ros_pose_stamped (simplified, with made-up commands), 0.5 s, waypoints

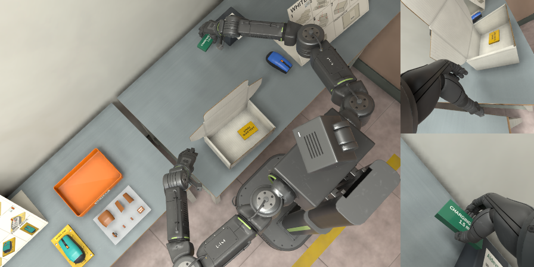R 722 -161 107, 10 2 -99, 97 23 10, 40, tips 13 10 105, 18 62 105, 3 62 105, -11 62 102, -23 57 92. L 367 272 132, 0 0 -100, -50 86 0, 78, tips 13 6 105, 18 -85 105, 3 -85 105, -10 -85 103, -23 -84 88. Base. Camera 86 374 1540, 24 -14 -96, -70 -71 -7
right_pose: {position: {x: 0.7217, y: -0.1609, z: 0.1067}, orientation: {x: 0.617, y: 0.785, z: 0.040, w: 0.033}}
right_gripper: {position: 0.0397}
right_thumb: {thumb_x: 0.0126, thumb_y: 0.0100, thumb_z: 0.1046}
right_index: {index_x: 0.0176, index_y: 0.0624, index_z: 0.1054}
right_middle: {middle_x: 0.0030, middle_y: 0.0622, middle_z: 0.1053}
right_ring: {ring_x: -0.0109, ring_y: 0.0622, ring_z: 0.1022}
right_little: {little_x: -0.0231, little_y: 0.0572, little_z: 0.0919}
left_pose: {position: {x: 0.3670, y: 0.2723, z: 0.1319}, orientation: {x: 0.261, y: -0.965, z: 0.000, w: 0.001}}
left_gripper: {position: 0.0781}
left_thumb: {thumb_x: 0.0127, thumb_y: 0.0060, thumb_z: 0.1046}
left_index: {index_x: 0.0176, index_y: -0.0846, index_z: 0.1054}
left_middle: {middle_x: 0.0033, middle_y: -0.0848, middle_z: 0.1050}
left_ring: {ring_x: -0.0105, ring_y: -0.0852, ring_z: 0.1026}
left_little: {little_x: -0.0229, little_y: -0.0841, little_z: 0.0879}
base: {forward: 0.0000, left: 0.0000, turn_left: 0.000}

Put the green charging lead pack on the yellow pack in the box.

right_pose: {position: {x: 0.5357, y: -0.2150, z: 0.1296}, orientation: {x: 0.382, y: 0.923, z: 0.047, w: 0.022}}
right_gripper: {position: 0.0248}
right_thumb: {thumb_x: 0.0126, thumb_y: 0.0310, thumb_z: 0.1006}
right_index: {index_x: 0.0174, index_y: 0.0512, index_z: 0.1032}
right_middle: {middle_x: 0.0032, middle_y: 0.0554, middle_z: 0.1038}
right_ring: {ring_x: -0.0107, ring_y: 0.0594, ring_z: 0.1017}
right_little: {little_x: -0.0230, little_y: 0.0570, little_z: 0.0919}
left_pose: {position: {x: 0.3671, y: 0.2719, z: 0.1322}, orientation: {x: 0.261, y: -0.965, z: 0.000, w: 0.001}}
left_gripper: {position: 0.0785}
left_thumb: {thumb_x: 0.0127, thumb_y: 0.0062, thumb_z: 0.1050}
left_index: {index_x: 0.0176, index_y: -0.0852, index_z: 0.1051}
left_middle: {middle_x: 0.0033, middle_y: -0.0846, middle_z: 0.1050}
left_ring: {ring_x: -0.0105, ring_y: -0.0853, ring_z: 0.1025}
left_little: {little_x: -0.0231, little_y: -0.0845, little_z: 0.0875}
base: {forward: -0.0001, left: 0.0000, turn_left: 0.000}
